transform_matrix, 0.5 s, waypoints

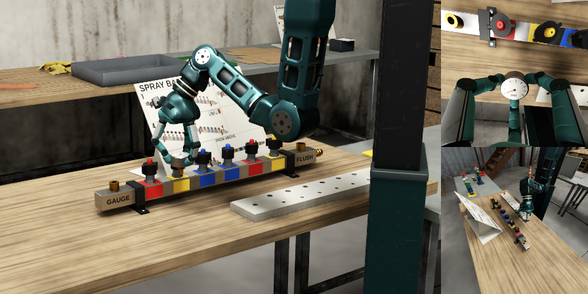R 387 -94 144, -1 -1 -100, -91 -42 1, 42, tips 0 -29 151, 25 15 151, -26 15 152. Base. Camera -82 1456 647, 22 -93 -28, -97 -23 0
matrix: 0.424 -0.905 -0.005 0.387 -0.905 -0.424 -0.006 -0.094 0.003 0.007 -1.000 0.144; gripper: 0.042; thumb: 0.000 -0.029 0.151; index: 0.025 0.015 0.151; middle: -0.026 0.015 0.152
base: 0.000 0.000 0.000

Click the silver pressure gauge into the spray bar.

matrix: 0.432 -0.902 0.002 0.504 -0.902 -0.432 -0.002 -0.067 0.003 -0.001 -1.000 0.151; gripper: 0.027; thumb: 0.000 0.003 0.133; index: -0.014 -0.008 0.122; middle: 0.015 -0.009 0.122
base: 0.000 0.000 -0.001
